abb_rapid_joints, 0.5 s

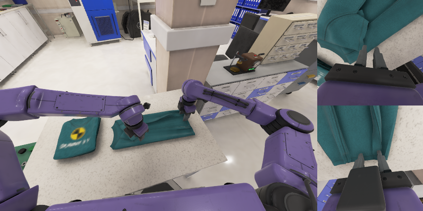R joints 82 52 97 111 -57 -113 -5, 469 -186 22, 0 0 -100, 98 19 0, 40. L joints 120 34 70 128 82 87 17, 345 66 67, 0 0 -100, -70 -72 0, 22. Torso joints 628. Base. Head -5 50. Camera 127 -7 540, 64 -6 -77, -9 -100 0
T_ROB_R: MoveAbsJ [81.7,51.8,97.3,110.9,-57.2,-113.4,-4.8], vmax, fine, tool0;
T_ROB_R: g_MoveTo 40.4;
T_ROB_L: MoveAbsJ [119.8,34.3,69.5,127.8,82.4,87.5,16.6], vmax, fine, tool0;
T_ROB_L: g_MoveTo 21.9;
Set_torso [628.4];
Set_base [0.0,0.0,0.0];
Set_head [-5.0,49.9];

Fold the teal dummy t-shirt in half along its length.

T_ROB_R: MoveAbsJ [80.6,50.5,98.7,108.8,-57.3,-114.4,-4.7], vmax, fine, tool0;
T_ROB_L: MoveAbsJ [122.7,35.2,71.3,123.8,85.5,92.0,19.1], vmax, fine, tool0;
Set_base [0.3,0.0,0.0];
Set_head [-5.2,50.0];
